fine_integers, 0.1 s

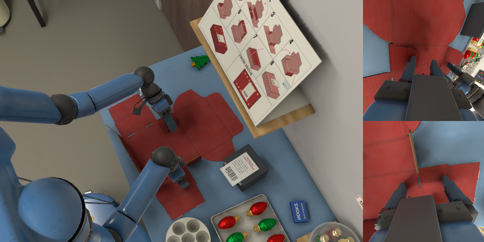R 438 -137 17, 17 -4 -98, -22 -98 0, 94. L 548 10 43, -6 -61 -79, -19 -77 61, 40. Base. Camera 149 -521 1479, 28 32 -90, 71 -70 -3
43848,-13718,1687,30909,-3466,2783,9399,54806,1034,4275,24631,-2663,47,3962,0,0,0

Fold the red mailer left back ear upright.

43741,-13759,577,30928,-3392,2727,9400,54366,1532,5290,25202,-3535,599,3959,-5,4,0
